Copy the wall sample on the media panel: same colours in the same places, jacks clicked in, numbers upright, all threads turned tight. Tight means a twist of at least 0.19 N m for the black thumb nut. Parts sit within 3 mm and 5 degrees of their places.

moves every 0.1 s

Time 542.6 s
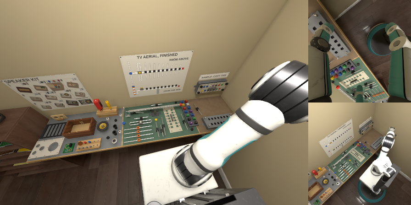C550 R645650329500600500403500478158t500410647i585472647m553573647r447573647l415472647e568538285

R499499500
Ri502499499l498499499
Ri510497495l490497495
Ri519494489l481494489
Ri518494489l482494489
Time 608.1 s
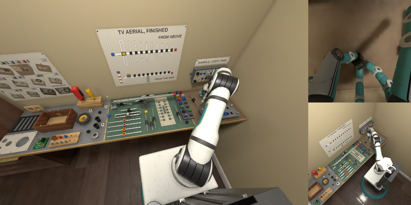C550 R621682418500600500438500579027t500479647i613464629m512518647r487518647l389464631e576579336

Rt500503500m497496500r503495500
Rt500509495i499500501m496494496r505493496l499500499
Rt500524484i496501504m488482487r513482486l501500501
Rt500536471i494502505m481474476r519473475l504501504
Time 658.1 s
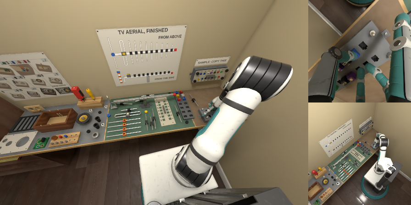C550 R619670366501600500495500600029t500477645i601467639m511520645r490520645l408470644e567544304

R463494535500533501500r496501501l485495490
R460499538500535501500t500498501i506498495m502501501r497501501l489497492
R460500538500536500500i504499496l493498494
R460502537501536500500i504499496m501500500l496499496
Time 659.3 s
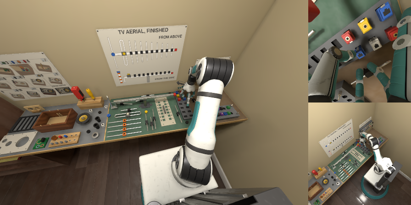C550 R573673411500600499599500517036t500474647i609465633m515521647r485521646l389464631e553556327

R498499501
hold
hold
R500507500500499501500
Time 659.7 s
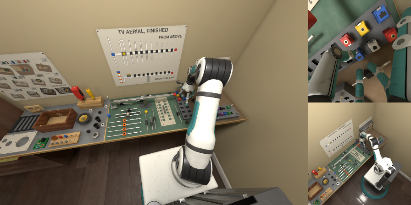C550 R572673411500600500599500515036t500474647i609465633m515521647r485521646l389464631e553556327

R500515500500498501500
R500518499
R500515498t500502500i504498496m499499500r500499500l498500498
R500509499t500506500m497496500r502496500
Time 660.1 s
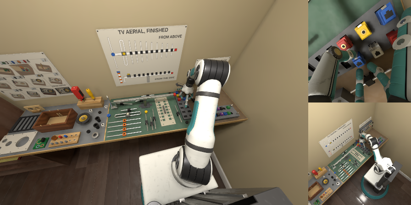C550 R572680412499600500599501516036t500474647i609465633m515521647r485521646l389464631e554559330

Rt500506500m495493500r504494500
Rt500505500m497496500r506492500
Rt500503500m497495500r503497500
Rt500509495i501500499m496494496r504496497l498499498
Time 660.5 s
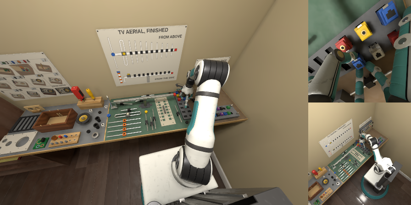C550 R572681412499600500599501516026t500479648i611464631m512517647r488516647l390465632e554559330

Rt500525484i499500501m487482487r511484488l500499500
Rt500536472i496501503m481473477r518475478l503501503
R500498499t500536471i494502505m481472475r518473477l506502505
R501490499t500537469i493502505m486470476r514472477l507502506
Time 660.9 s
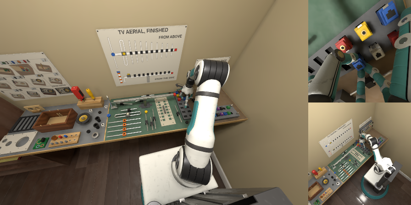C550 R572681412499600500599501516019t500482646i607465634m505516644r494516644l393465634e554559330

R501480498t500537468i494502505r512471478l506502505
R503468496500501500500i494502504m489470477l505502503
R509461492500505500500i494502504r511471478l503501502
R523470482500521500500m490469477l502501501
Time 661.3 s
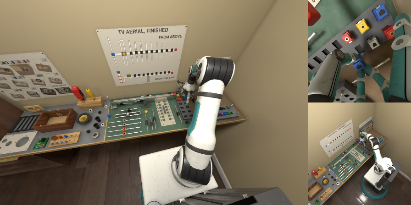C550 R574668410500600500599500513018t500482645i599467640m505516644r494515644l400468640e553554325

R537485472500537500500t500537468i495502503r510470478l505502503
R544495467500543500500
R545498466499543500500t500538467i495502503m491468477r509470478l505502503
R544499466499542500500m492468477l504501502
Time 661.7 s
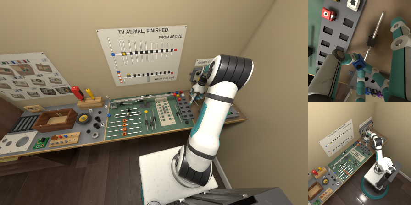C550 R592665397499600500589501455018t500482645i595469643m506515644r494515644l404469642e559549317

R544500466500542500500
R545499466500542499500i498501501m492468477r508470478l503501501
R544500466499542499500m493468478r507470479l503501501
R539502470500538500500r506470479l503501501
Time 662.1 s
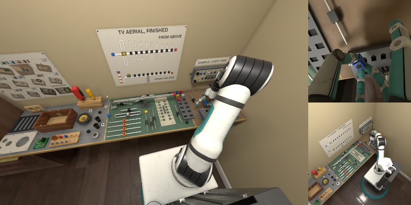C550 R611665383500600500545500411018t500482645i592470644m506515644r494515644l409470644e566547310

R533506474500532500500
R520511484500519499500i499500500m495468478r505469479l502500501
R507515494
R500510499t500538467i498500500m496468479r504469480
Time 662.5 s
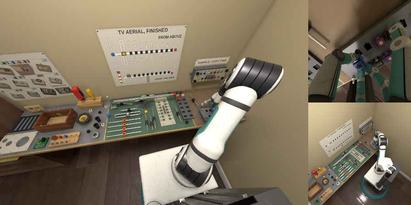C550 R620670376500600501516501401018t500481646i591471645m506515644r493515644l411471645e570548309

R499503500499500500500
hold
R499499499m498468479r503469480
hold
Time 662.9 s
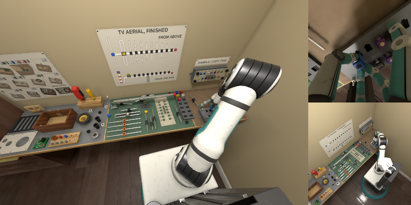C550 R620671376500600500516500401018t500481646i589471645m506515644r493515644l411471645e571549310

Rt500538466m499467480r501469481
R499498499
hold
Rm500468480r501469481
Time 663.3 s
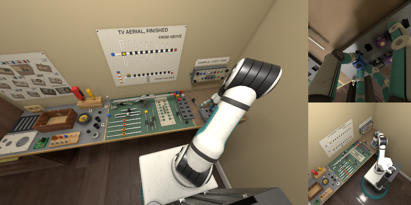C550 R620671376500600500516500401018t500481646i589471645m507514644r492514644l411471645e570549310

R499499499
Rm500468481r500469482
hold
R500501499501500500500m501468481r499469482
R500505499503501500500
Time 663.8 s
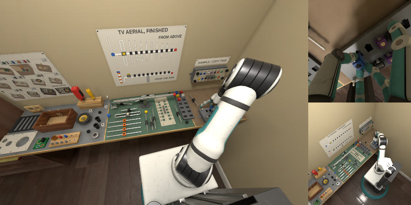C550 R620671376500600501516501401019t500480646i589471645m508514644r491514644l411471645e570549310

R500508498
R500508498
R499508499
R499510499501500500500t500540465i500500501m501468482
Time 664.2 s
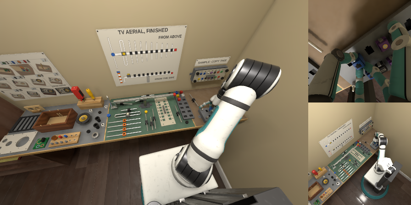C550 R620675376500600502515502401019t500480646i589471645m508514644r490513644l411471645e571549310

R499514499
R500516500
R499514500
R499511500t500539468m481473475r519474476
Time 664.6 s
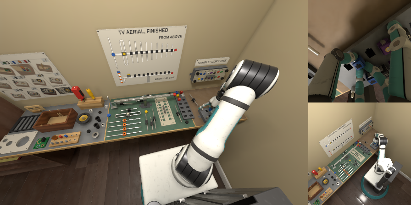C550 R620679377500600504515504401019t500480645i589471645m509514644r490514644l411471645e573551313

hold
hold
hold
R499505499
R499501499t500530478m486478483r513479483
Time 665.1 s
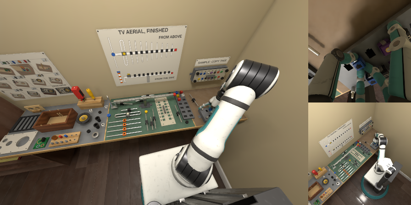C550 R620678376500600504515504401018t500481645i589471645m507515644r493515644l411471645e573551312

R499500499t500511494m495492495r505492495
Rt500499500m500499500r499500500
R499499499m501500500r499500500
Rm501500500r499500500
R500499500t500500499m501500499r499500499
R500497500t500498499m502502499r498502499
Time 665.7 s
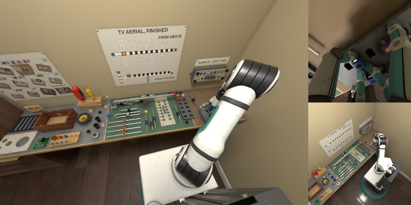C550 R620678376500600503515503401024t500478646i589471645m509517645r491517644l411471645e572551312

R500490499
R499481497t500502499i523493484m503499500r497499501l476493484
R494472488t500515493i519494487m495489495r504489496l480494487
R488468476499497500500t500528482i511497493m487479486r512479486l489497493
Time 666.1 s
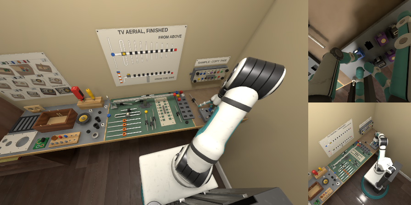C550 R618669373500600503515503401014t500485641i606466635m508512642r491512643l394466635e570547307

R477478466497482500500t500495503i509497492m504504503r497503503l491497493
R466492460495465501500t500488508m506508506r495508506
R460502458493456502500t500494505i504499497m500503502r501503502l497499497
R459506458493453503500t500495503i503499498m503505503r497505503l499499498
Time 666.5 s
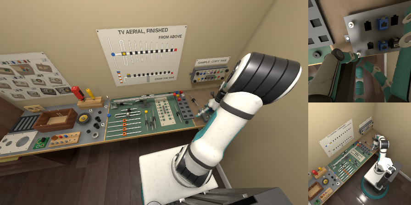C550 R606666358499600497556498417020t500482645i612464630m511514645r490514645l388464630e560539297

R459509458493451505500m502503502l498499498
R460510460493453506500t500495503l498499498
R464514466493460505500l497499497
R469519475495470505500l498500498
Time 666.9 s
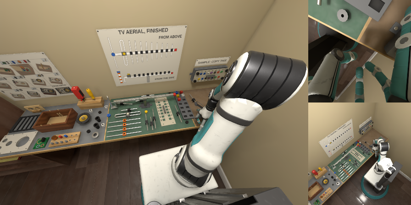C550 R588672340499599485597498476026t500479647i612464630m512517646r488517647l389464631e553535291

R479520487497484503500
R489517496
R496509500
hold
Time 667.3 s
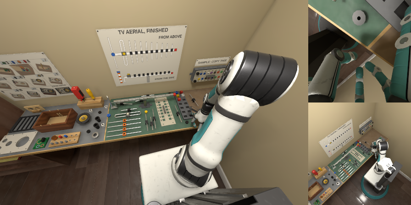C550 R583678338498598483599499485026t500479647i612464630m512517646r487517647l387464629e554536294

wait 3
R501500500
hold
R501500500
hold
hold
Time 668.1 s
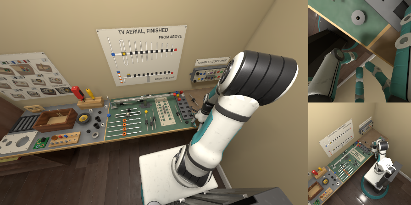C550 R583678338498598483599499484026t500479647i612464630m512517646r487517647l387464629e554536294

R500505500
R500511500
R500514500
R501514499
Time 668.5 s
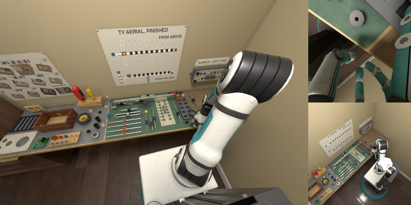C550 R583682338498598483599499484026t500479647i612464630m512517646r487517647l387464629e556538297

R505509500
R511504501
R515500502
R515499502i499501501
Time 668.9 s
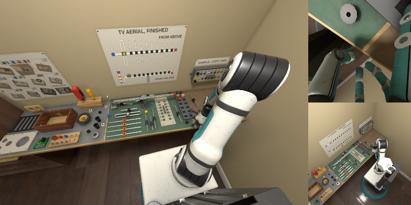C550 R587685339498598483599499485026t500479647i612462630m512517646r487517647l387464629e559539300

R514500501500500500500i499503501
R512500501
R507499500i499504502
Ri499505502
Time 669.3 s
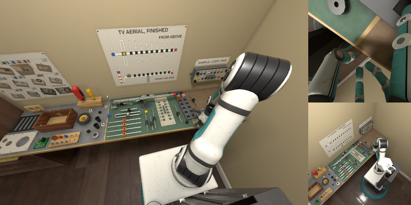C550 R592685340498599483599500486026t500479647i610462631m512517646r487517647l387464629e561540300

Ri505503496
hold
hold
Ri505501495
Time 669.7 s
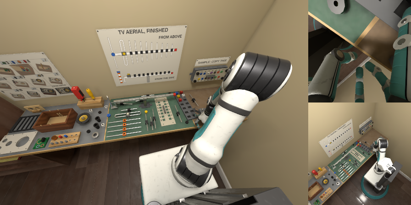C550 R592685340498599483599499486026t500479647i610465632m512517646r487517647l387464629e561540300

Ri505500495
Ri505499494
hold
R501500497i504498494
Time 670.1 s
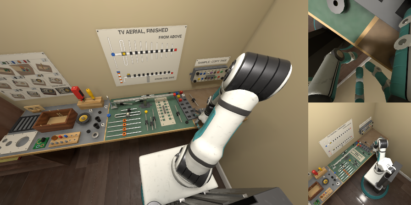C550 R592685340498599483599499485026t500479647i612466631m512517646r487517647l387464629e561540301

R502500491i504497494
R504500484i504497494
R505499478i500499498
R506499474i500500497
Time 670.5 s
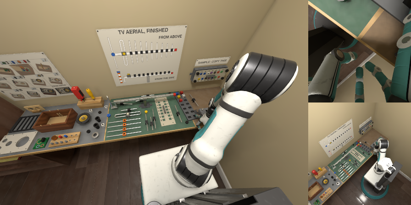C550 R593684334498599483599499485026t500479647i617462625m512517646r487517647l387464629e561539297

R506500472i500500498
R506501473i500500498
R506501475i501500497
R505500479i499500500
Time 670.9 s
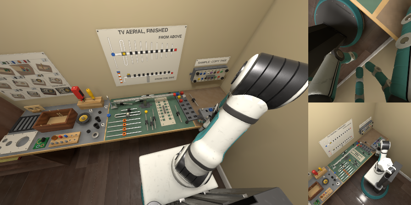C550 R596685323498599483599500485026t500479647i614463627m512517646r487517647l387464629e561537292

R503499483i499500501
R502499489i499500501
hold
Ri502499498
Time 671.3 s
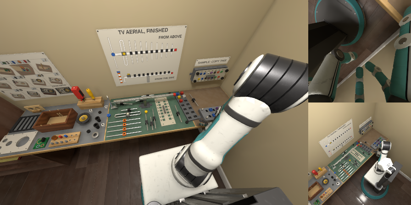C550 R597685318498599483599499485026t500479647i611464631m512517646r487517647l387464629e561537290

R500500500
hold
R500497501499500500500i501500499
R500492503497500499500
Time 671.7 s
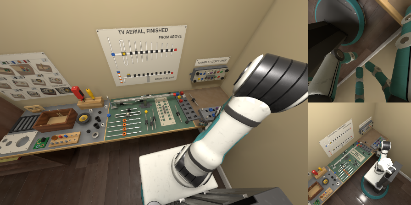C550 R597684319498598482599499485026t500479647i613463629m512517646r487517647l387464629e561537290

R499485506494500498500
R498479509491500497500
R496477515488500497500
R494480522487499497500
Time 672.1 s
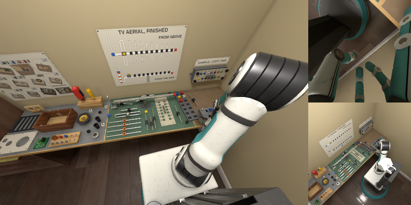C550 R596676323502595470599494485026t500479647i611464631m512517646r487517647l387464629e557536292

R492483528486499497500
R490486531486500497500
R490488530487500496500
R491491526488500497500
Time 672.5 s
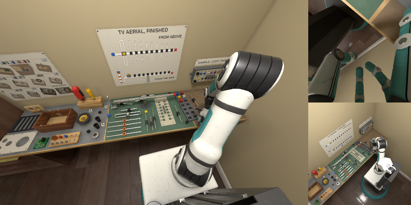C550 R592670334507587451598486488026t500479647i611464631m512517646r487517647l387464629e557540303

R494496519491500498500
R497505511495500499500
R499510504
R500510500
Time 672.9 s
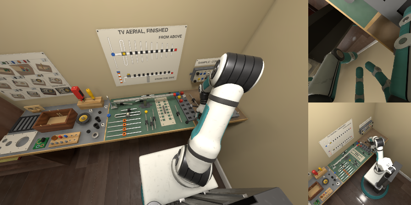C550 R591671340509582443598483490026t500479647i611464631m512517646r487517647l387464629e558545312

R500507497
R501503494
R502501490
R503500485
